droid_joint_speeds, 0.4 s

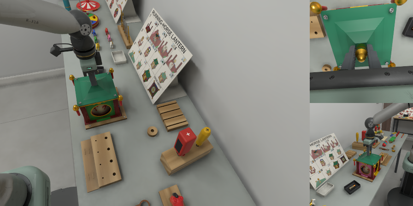R joints 12 18 -43 109 15 58 28, 341 -338 184, 0 0 -100, 100 0 0, 22. Torso joints 442. Base. Camera -187 -355 684, 55 -27 -79, -35 -93 8

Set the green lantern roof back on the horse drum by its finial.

[0.00, 0.00, 0.00, 0.01, 0.01, -0.01, -0.01, 0.60, 0.000, 0.000, 0.000, 0.000]
